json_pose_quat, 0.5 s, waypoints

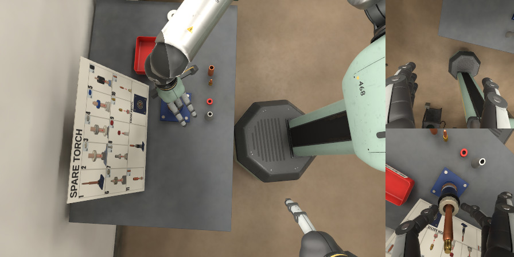R 608 -135 168, -1 0 -100, -50 86 0, 43, tips 0 -31 145, 23 96 135, 0 29 147, -23 103 129. L 339 276 345, 0 0 -100, 0 -100 0, 126, tips 0 76 145, 23 -74 147, 0 -74 147, -23 -74 147. Base. Camera 556 78 880, -1 -14 -99, -100 9 0
{"right": {"position": [0.608, -0.135, 0.168], "rotation": [0.005, 0.261, -0.965, 0.001], "gripper": 0.043, "thumb": [0.000, -0.031, 0.145], "index": [0.023, 0.096, 0.135], "middle": [0.000, 0.029, 0.147], "ring": [-0.023, 0.103, 0.129]}, "left": {"position": [0.339, 0.276, 0.345], "rotation": [0.000, -1.000, 0.000, 0.001], "gripper": 0.126, "thumb": [0.000, 0.076, 0.145], "index": [0.023, -0.074, 0.147], "middle": [0.000, -0.074, 0.147], "ring": [-0.023, -0.074, 0.147]}, "base": [0.000, 0.000, 0.000]}

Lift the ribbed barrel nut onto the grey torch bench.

{"right": {"position": [0.609, -0.136, 0.167], "rotation": [0.003, -0.280, -0.960, 0.002], "index": [0.023, 0.101, 0.130], "middle": [0.000, 0.030, 0.147], "ring": [-0.023, 0.102, 0.130]}, "left": {"position": [0.339, 0.277, 0.345]}}
